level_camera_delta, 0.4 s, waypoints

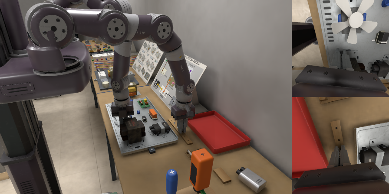R 150 562 777, 0 100 0, -95 0 -32, 8. L -115 549 789, 0 100 0, 100 0 10, 8. Base. Camera 568, -1 45 89, 100 3 0

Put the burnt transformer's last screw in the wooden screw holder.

R496470494500500500511 L496492498501413500497 B500500500
